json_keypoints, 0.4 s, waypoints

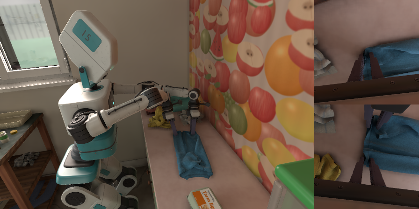R 495 86 16, 21 -8 -97, -12 -99 6, 18. L 606 68 16, -5 -5 -100, -13 -99 5, 18. Base. Camera 279 -899 701, 10 90 -43, 99 -15 -8
{"right": {"points": [469.9, 95.7, 132.6, 497.0, 104.5, 14.5, 492.2, 66.8, 16.8]}, "left": {"points": [612.6, 73.4, 136.1, 603.7, 48.9, 17.5, 608.4, 86.4, 15.4]}, "base": [0.0, 0.0, 0.000]}

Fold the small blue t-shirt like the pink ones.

{"right": {"points": [469.9, 90.9, 129.9, 495.6, 95.2, 11.8, 491.9, 66.1, 13.6]}, "left": {"points": [612.4, 67.3, 133.9, 603.7, 49.1, 14.7, 607.2, 78.0, 13.6]}, "base": [0.0, -0.1, 0.000]}
